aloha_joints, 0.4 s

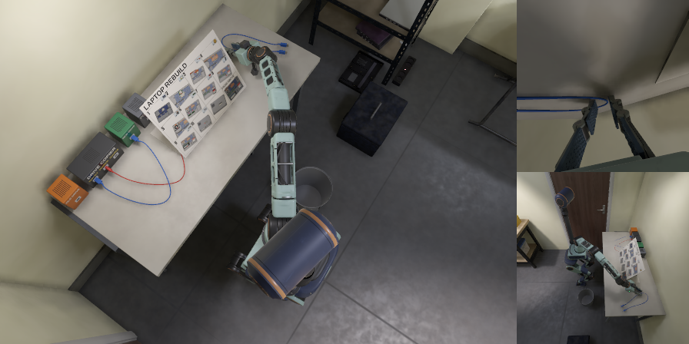R joints 58 65 12 47 43 32 -70, 650 -608 22, 77 -23 -59, 29 96 1, 28. Torso joints 234. Base. Camera -42 269 1501, 18 -28 -94, -85 -53 0
[1.018, 1.135, 0.215, 0.817, 0.742, 0.561, -1.221, 0.20, 0.234, 0.000, 0.000, 0.000]

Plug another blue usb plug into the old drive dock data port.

[1.016, 1.142, 0.210, 0.808, 0.740, 0.568, -1.213, 0.00, 0.234, 0.000, 0.000, 0.000]
